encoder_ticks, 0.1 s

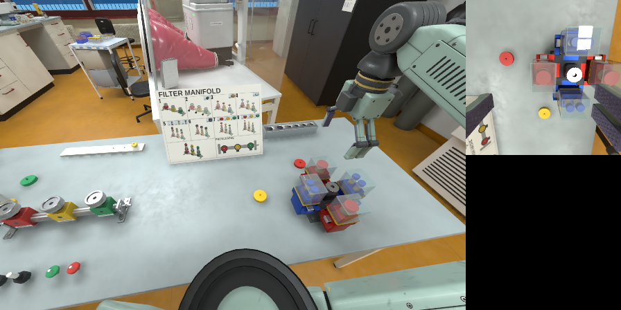R joints 81 111 -68 100 116 -106 -83, 630 -196 250, 1 0 -100, -94 -34 -1, 120. Torso joints 616. Base. Head 11 46. Camera 235 16 547, 68 14 -72, 20 -98 0
2969,3315,1276,3182,3365,839,1103,120,616,0,0,2048,2179,2570

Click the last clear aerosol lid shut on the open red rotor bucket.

done
